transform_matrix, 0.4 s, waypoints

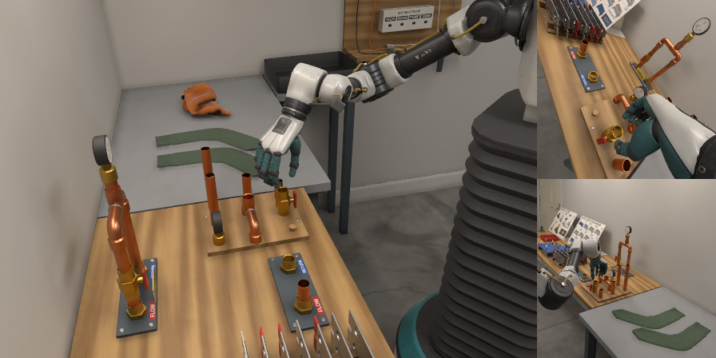R 478 -431 914, -1 0 -100, 100 -1 -1, 42, tips 15 18 124, 21 75 125, 4 76 125, -13 76 121, -27 78 110. Base. Camera 1144 163 1447, -62 -60 -52, -68 74 -4
matrix: 0.013 1.000 -0.006 0.478 1.000 -0.013 0.001 -0.431 0.001 -0.006 -1.000 0.914; gripper: 0.042; thumb: 0.015 0.018 0.124; index: 0.021 0.075 0.125; middle: 0.004 0.076 0.125; ring: -0.013 0.076 0.121; little: -0.027 0.078 0.110
base: 0.000 0.000 0.000

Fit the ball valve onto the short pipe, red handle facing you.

matrix: 0.013 1.000 -0.005 0.479 1.000 -0.013 0.001 -0.431 0.001 -0.005 -1.000 0.888; gripper: 0.038; thumb: 0.015 0.019 0.124; index: 0.021 0.074 0.125; middle: 0.005 0.076 0.125; ring: -0.013 0.074 0.121; little: -0.027 0.076 0.110
